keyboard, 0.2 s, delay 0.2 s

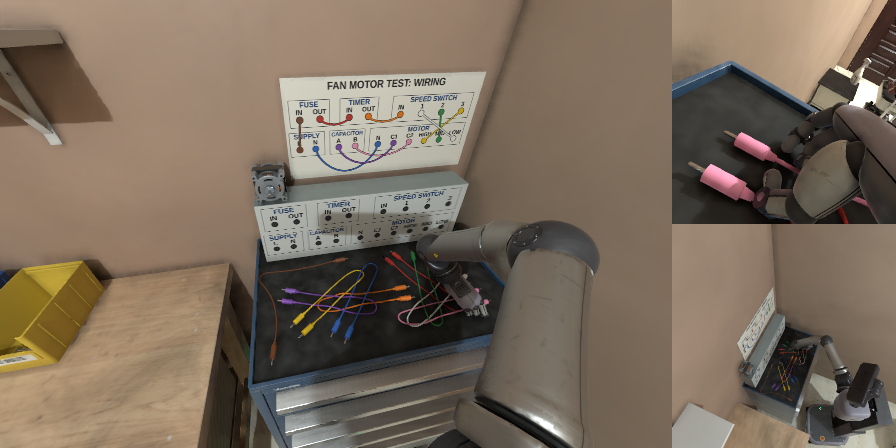R 355 569 393, 48 86 15, 30 0 -95, 11, tips 15 23 90, 14 57 91, 5 36 62, -9 33 56. Base. Head -32 37. Camera 1530, 0 61 79, 100 0 0

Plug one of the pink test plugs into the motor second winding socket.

> f1
